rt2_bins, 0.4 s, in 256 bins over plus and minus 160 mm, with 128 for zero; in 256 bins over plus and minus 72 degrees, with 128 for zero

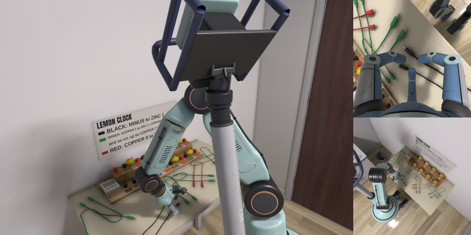R 276 123 40, 11 -52 -84, -16 83 -54, 28, tips 0 -22 133, 19 11 133, -19 11 133. Base. Camera -300 563 697, 72 -60 -34, -65 -76 -4

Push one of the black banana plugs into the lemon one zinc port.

0 129 104 113 128 128 129 204 128 128 128 128 128 128 128 128 128 128 128 128
